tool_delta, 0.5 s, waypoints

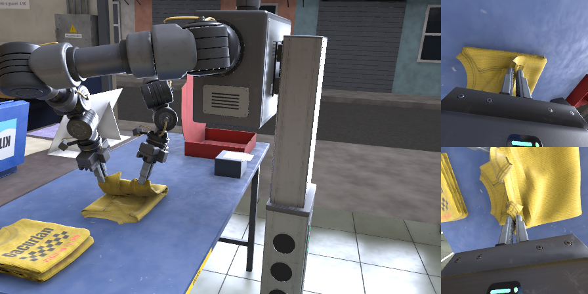R -228 432 1058, -31 94 -15, 27 24 93, 7. L -366 438 1087, 11 93 35, 26 -37 89, 8. Base. Camera 1331, 1 28 96, 100 -4 0

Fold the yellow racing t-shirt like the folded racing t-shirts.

R490465539488498497499 L499449513488500500499 B500500500
